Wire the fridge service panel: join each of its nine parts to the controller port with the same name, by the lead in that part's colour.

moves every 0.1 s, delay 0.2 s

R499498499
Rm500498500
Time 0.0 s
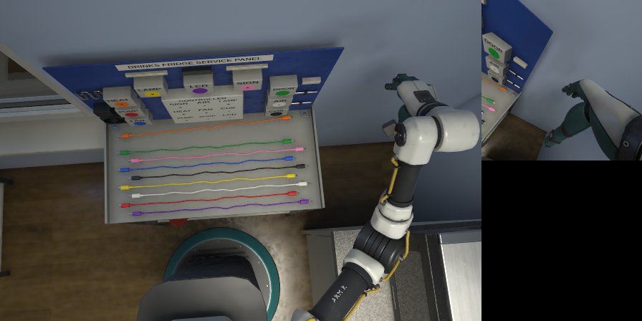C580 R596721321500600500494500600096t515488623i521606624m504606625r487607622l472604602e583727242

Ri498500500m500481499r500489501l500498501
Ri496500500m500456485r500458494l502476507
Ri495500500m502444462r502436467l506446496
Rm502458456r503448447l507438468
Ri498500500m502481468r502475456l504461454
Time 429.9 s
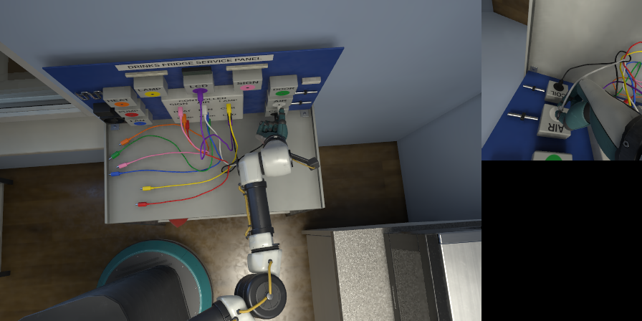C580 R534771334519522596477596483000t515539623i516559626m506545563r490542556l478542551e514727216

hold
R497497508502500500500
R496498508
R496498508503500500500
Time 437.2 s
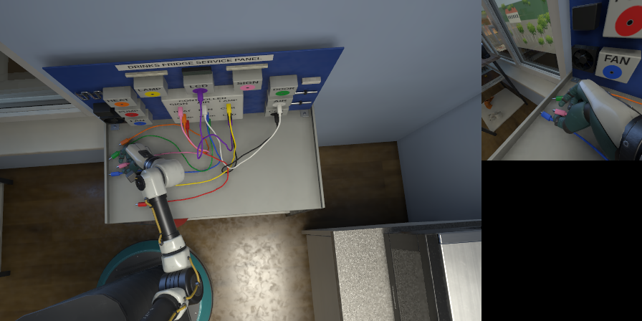C580 R411808303436573476464500593010t515529624i515565625m507543574r490540566l479539559e464773213

R479498500500497500500 B498493486
R474498500500496500500 B498491483
R470498501500496500500 B497490481
R468498500500496500500 B497490480
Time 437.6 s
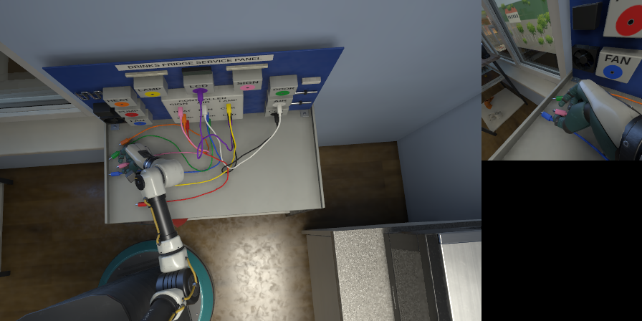C580 R411808303436573476464500593010t515529624i515565625m507543574r490540566l479539559e462773213

R469498500500496500500 B497490480
R471499499500496499500 B497491482
R476498500500497499500 B498493485
R482498500501498500500 B498495489
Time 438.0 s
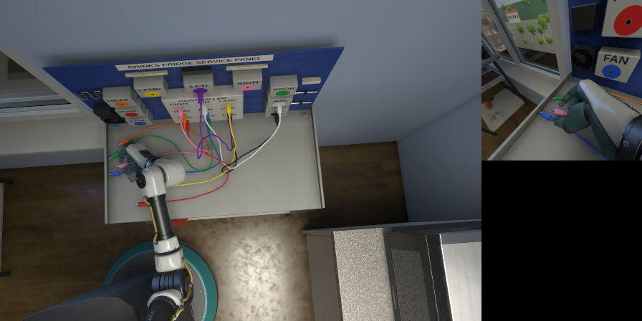C580 R411808303436573476465500594010t515529624i515565625m507543574r490540566l479539559e458774213

R489498500 B499497494
R495499499500499500500
hold
hold
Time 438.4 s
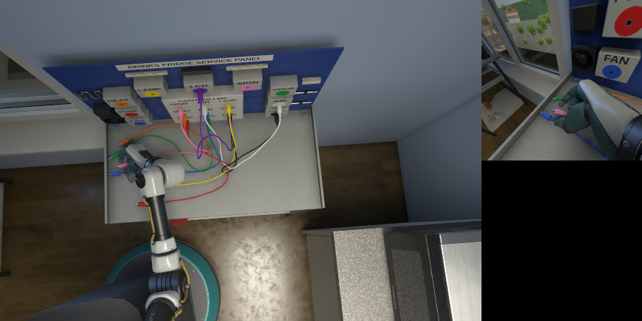C580 R411808303436573476465499594010t515529624i515565625m507543574r490540566l479539559e456774212

hold
hold
R498504503500503500500
R497510506500506500500
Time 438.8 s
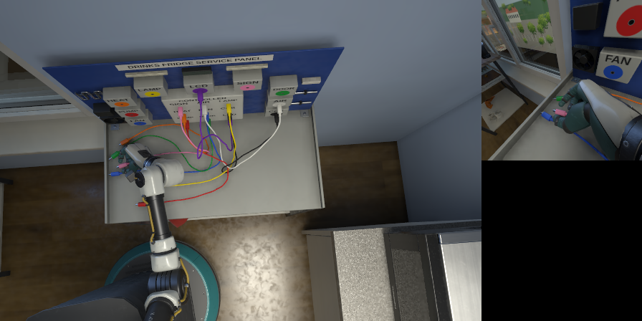C580 R411808303436573476464500593010t515529624i515565625m507543574r490540566l479539559e455774213

R497515505
R498515502
R499511500
R499506499
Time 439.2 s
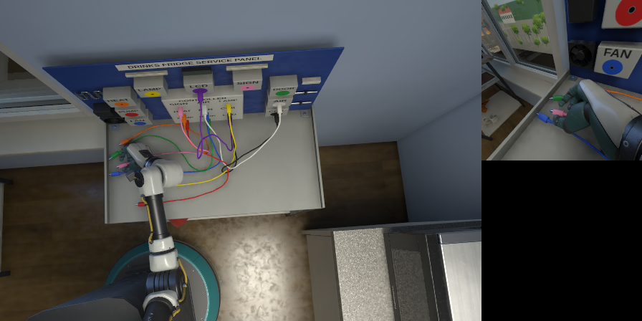C580 R410812305435573479469500595010t515529624i515565625m507543574r490540566l479539559e454774213

hold
hold
Rt499504500i500496500
hold
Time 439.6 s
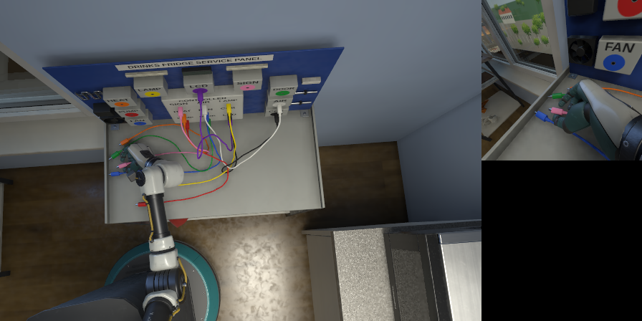C580 R410814306435573479469499595010t516529624i515564625m507543574r490540566l479539559e454773213

Ri500495500
Rt499504500i501495500
Ri501495500
Rt499504500i501494500
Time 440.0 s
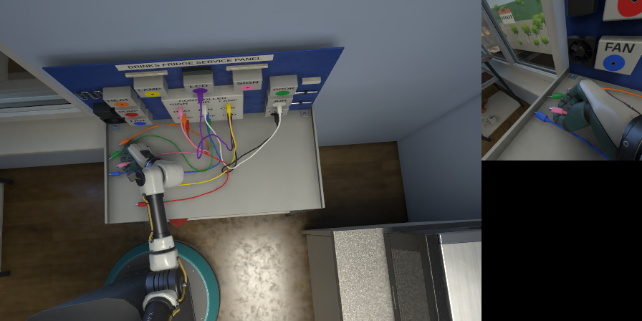C580 R410814306435573479469499595006t516532624i516562626m507543574r490540566l479539559e454773213

Rt499501500i500496499
Rt499507498i501491497m500500498r500500498l500500499
Rt500512495i502486494m500500497r500500497l500500497
Rt500514495i502486494m500500497l501500497
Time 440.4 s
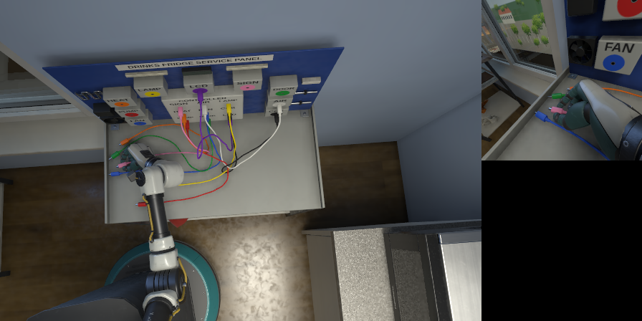C580 R410814306435573479469499595002t517534625i516559626m507543574r490540566l479539559e454773213

Rt500515495i502485495m500500497r500500497
Ri502486495m500500497r500500497l501501498
Rm500500497l500500498
Rm500500497r500500497l500500498
Rm500500497r500500497l500500498
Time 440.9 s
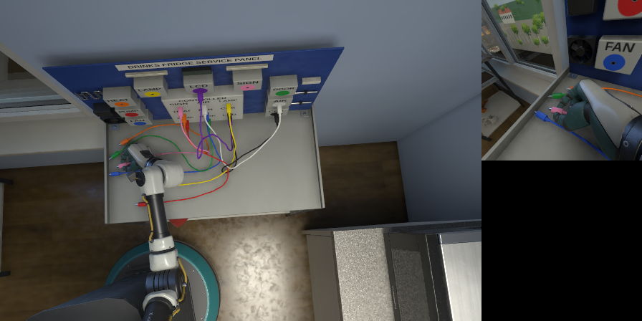C580 R410814306435573479469499595001t517534624i516557625m507544570r490540562l479540556e454774213

R499499498
R499495498m500500497r500501498l500501498
R499490498
R499486499t500511497i501490497m500500497r500501498
R499488499t500507498i501494498m500501498r499501499l500501499
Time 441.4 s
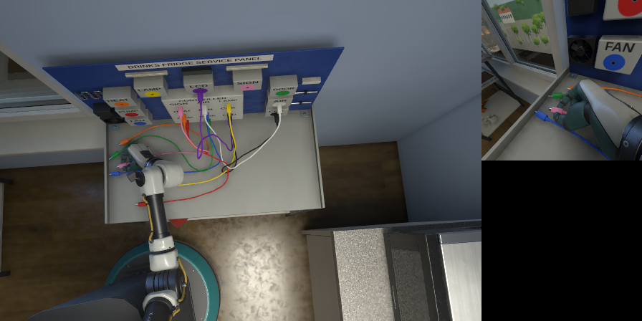C580 R410814305435573479469500595001t516534624i516557625m507544566r490540558l479540553e454774213

Rm500501499r499502499
R500496499m500501501l500501500
Rr500501500
hold
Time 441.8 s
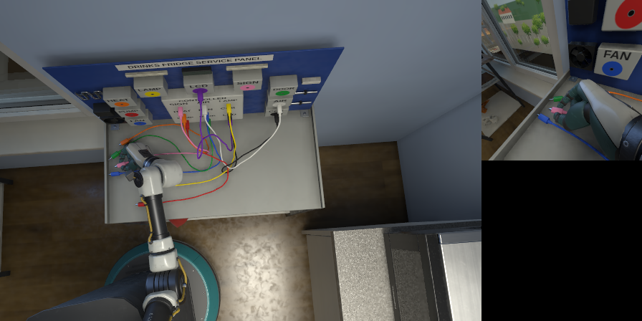C580 R410810305435573479469500595002t516534624i516558626m507544563r490541557l478541552e454774213

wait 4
R500499500
hold
hold
hold
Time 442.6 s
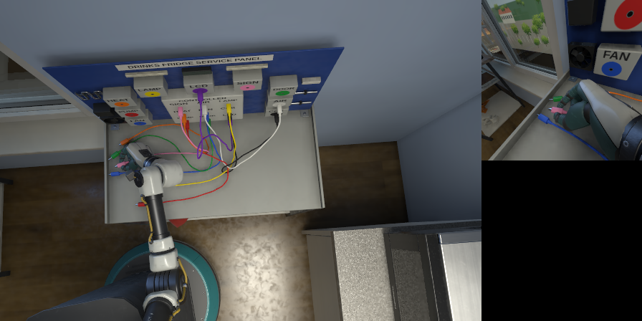C580 R410810306435573479469500595002t516534624i517558626m507545564r490542557l478542552e454774213

R500501498507501502500
R500505497514500505500
R500507495518500507500t501507498i500492497r500500501
R500505496517500507500
R500505497511501504500i501493498
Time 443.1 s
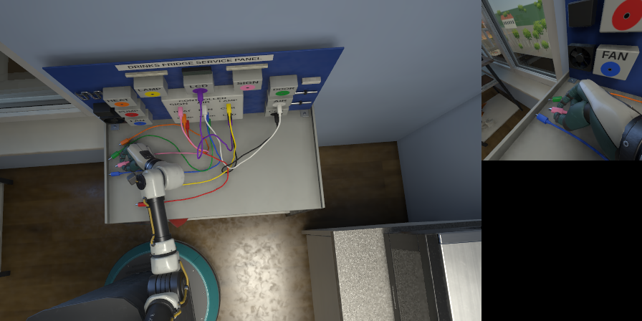C580 R410812306433573485469491595002t516534624i517558626m507545564r490542557l478542552e456775210

R500504499i501493498
hold
hold
Rt499507498i501491497
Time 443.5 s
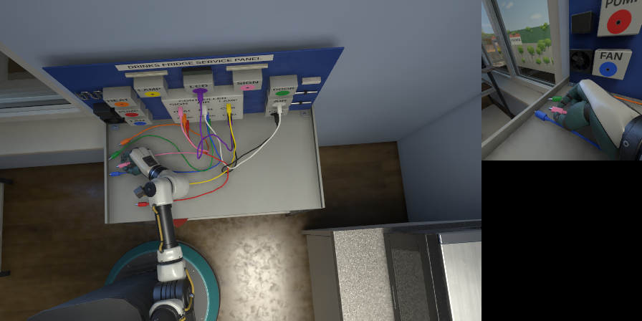C580 R411814305428570497471474592002t517534624i516558626m507545564r490542558l478542552e458776206

R499500499t499509498i502489497m500500499r500501499
Rt499510497i502488496
Rt500505499i501494498r500500499
Rt500499500i500500499m500500501r500499501
Rt500497500i500502500m500500501
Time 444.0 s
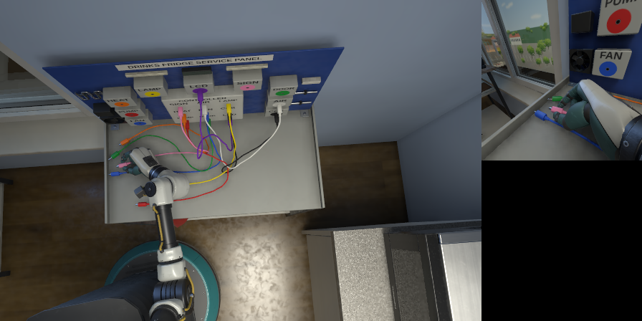C580 R411814305428570497471474592002t518535624i516558626m507545564r490543557l478542552e459776206

Rt500495500i500504500
hold
Ri499502500
Rt498496501
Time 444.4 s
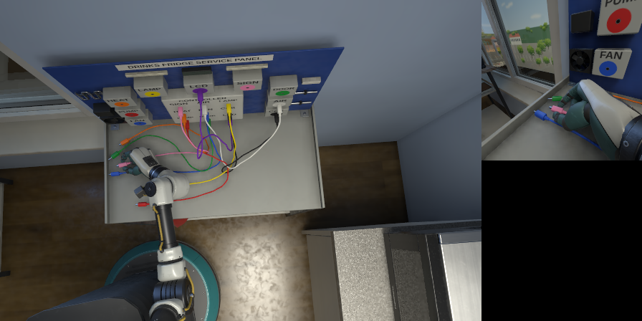C580 R411814305428570497471474592004t519534624i516561626m507545565r490542558l478542552e459776206

Rt498495501
R499498499
Rt498494501
R499499500497499499500
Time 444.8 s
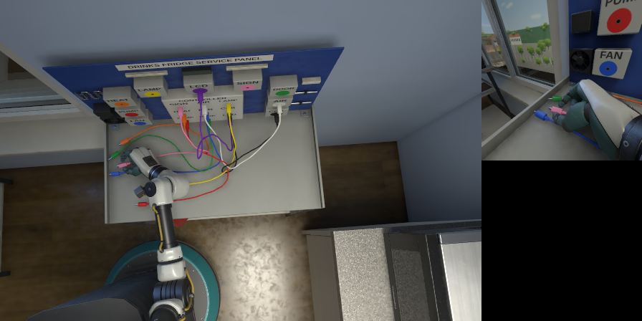C580 R411814305428570497471474592007t519532624i515563626m507545565r490542558l478542552e459776206

R498500501490500496500t497495501
R498500502485500494500
R498501502483500493500
R499501501486500494500t497496500
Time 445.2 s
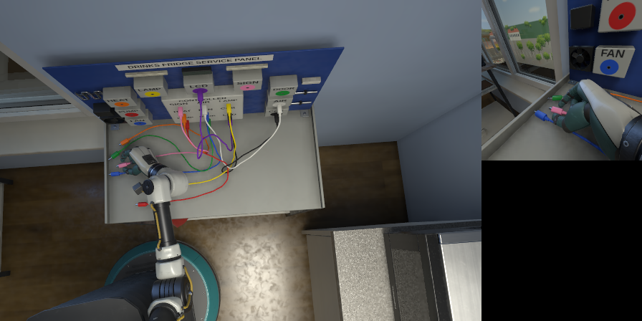C580 R411814305430571491470483594009t518530624i515563626m507545565r490542558l478542552e458776207

R499501500492500497500
Rt498498500
Rt500501500
Rt501502500
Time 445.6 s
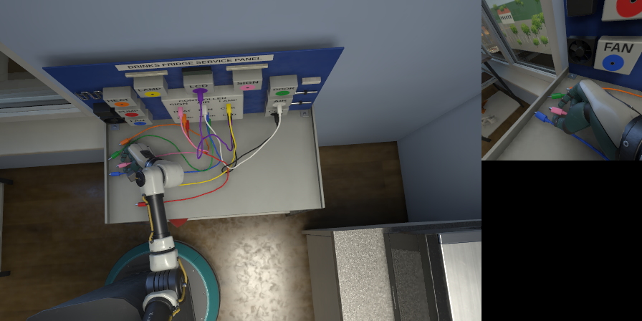C580 R410814306434573480470500595012t516526624i515563626m507545565r490542558l478542552e454774213

Rt501503500
Rt502504500
Rt499505500i501494500m499498510r500498508l501498508
hold
R499501498t498504500i501493499
R499500498t499504500i500492499
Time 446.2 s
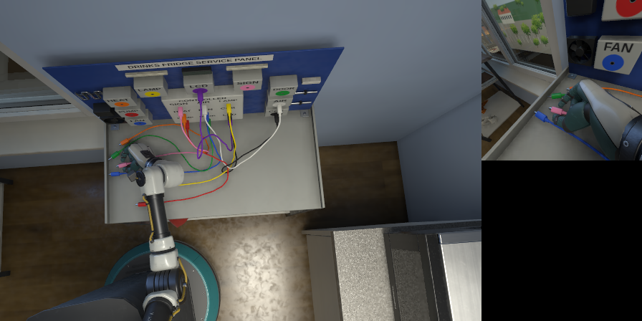C580 R410814306434573480470499595008t517531624i515563626m507544566r490541560l478541553e454774213

Rt499502499i500495498
Rt499507498i501490497m500500498r500501498l500500498
Rt500513495i502485494m500500497r500500497
Rt501515495i503485494l500500497
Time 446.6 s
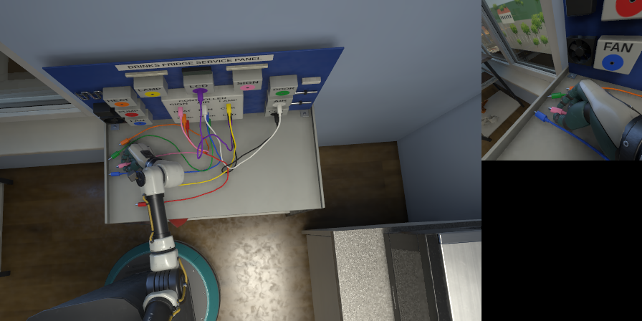C580 R411814306435573479470500595003t516533625i516558626m506543574r490540566l479539560e454774213

R499500499i503485494m500500497r500500497
Rm500500497r500500497l501501498
Rt500514496m500500497r500500497l501501498
Rm500500497r500500497l501501498
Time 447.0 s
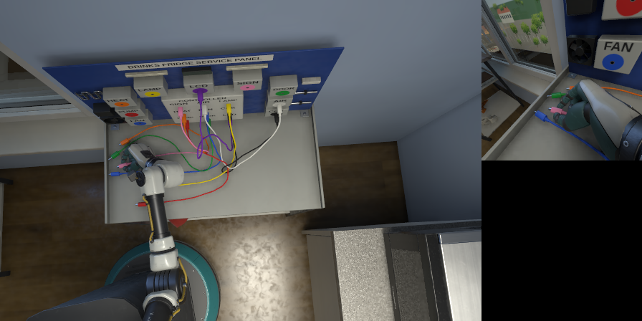C580 R411814306435573479470500595001t516534624i516557626m506543572r490540563l479540557e454774213

hold
Rm500500497r500501497l500500498
hold
Rm500500497l500500498
hold
Rm500501498r499501499l500501498
R498498499
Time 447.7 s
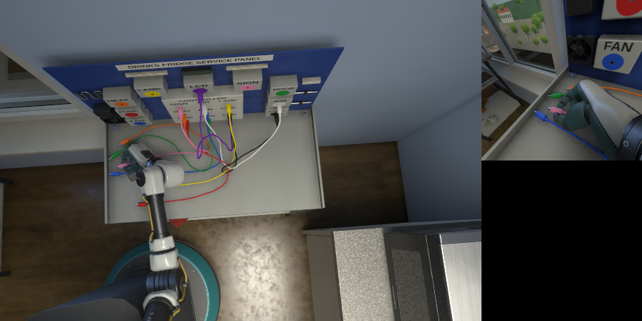C580 R411814306435573479470500595001t517534624i517557626m506544565r490541557l479541552e454774213

R498494499
R499490499m500501499r500501499
R499485499t501510497i501489497
R499486499t500506498i500493498
R499489499m500500501r500501500l500500501
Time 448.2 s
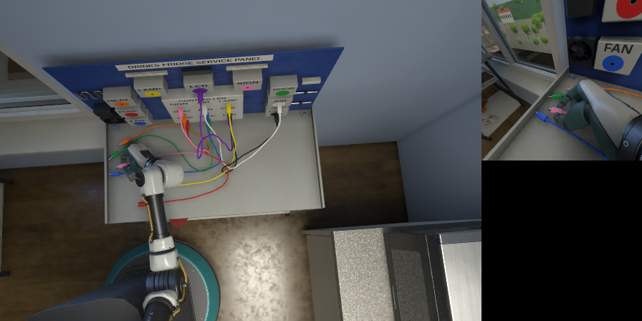C580 R410813306435573479470500595002t516534624i517557626m506545563r490542557l478542551e454774213

Rt501506498r500500501
Rt501507498m500499502
hold
hold
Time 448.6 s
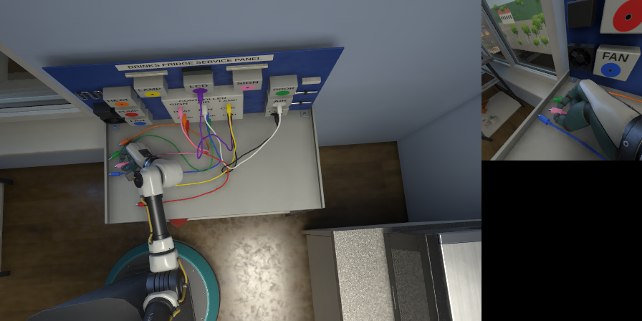C580 R410809305435573479470500595003t515533624i516557626m506545563r490543556l478542551e454774212

R502494499500502498500
R506488497500504497500
R512480495500507495500
R518473493500511493500
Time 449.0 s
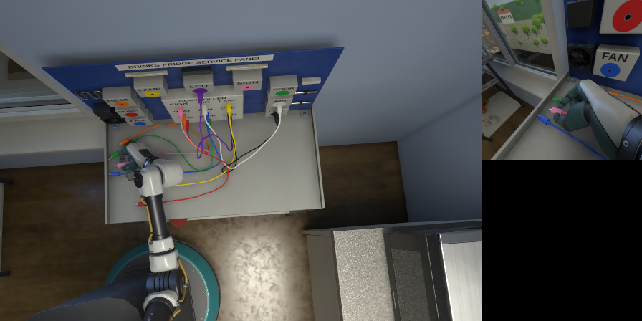C580 R411809306435573480470500596002t516533624i516557626m506544565r490542557l478542552e454774212

R526464491500515490500t501508498
R531457489500518489500t501510497i501491497m500500499
R535453487500521488500t502511497i502490496m500501499
R537452486500522488500t502512497i502488496m500501498r500501499l500500499
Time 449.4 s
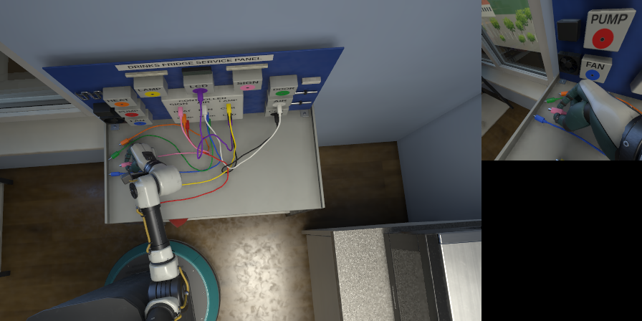C580 R418799304440579489484502599002t516533624i516557626m506544565r490542557l478542552e455776206

R539453485500523488500t501514496i502487495
R540455484501524489500t501515495i502485494
R540456484502524489500
R540457483503524490500
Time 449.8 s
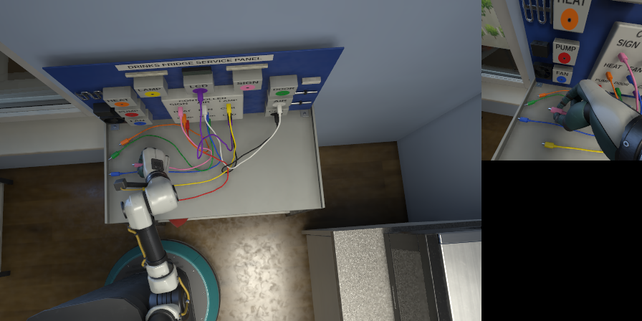C580 R434782299452588505515502599002t516534624i516557626m506545563r490543556l478542551e456777202

R539459483503524490500
R539462483504524491500
R539463484504525492500
R539465487505525493500
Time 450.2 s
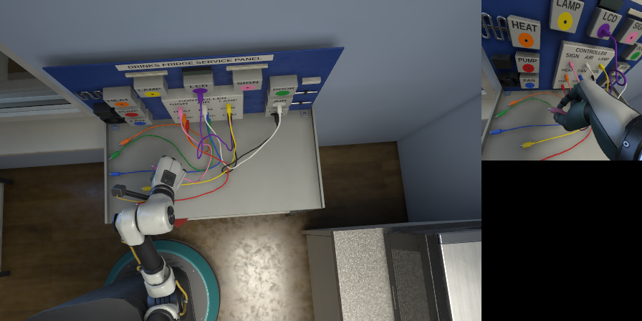C580 R451765293469592522546494589002t516534624i516557626m506545563r490543556l478542551e454777202

R540467494506525495500
R541470503507525497500
R543472516509525499500
R544474527511524500500t501510497i502490497
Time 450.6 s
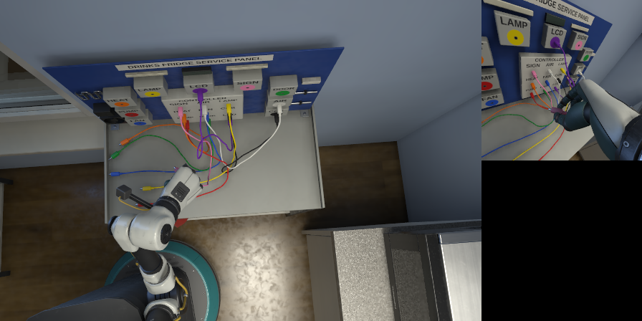C580 R467752289487592537572484567002t516534624i516557626m506545563r490543556l478542551e456776207

R546476536511522502500t501506498i501494498
R546478541511520505500t500506499i502492498m500499501l501500501
R545480545511519508500t500507498i502490497
R543481546511518509500t500509497i502488496l501500500
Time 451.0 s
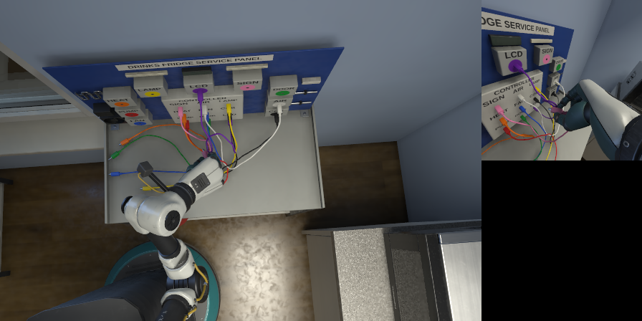C580 R486742299500586551590477538002t516534624i516557626m506545563r490543556l478542551e471770217

R537484543510517510500t500512496i501487495m500500499
R530486538509515511500t501513496i502486495m500501499
R520490531507511510500t501515495i502484494
R512493524506508508500
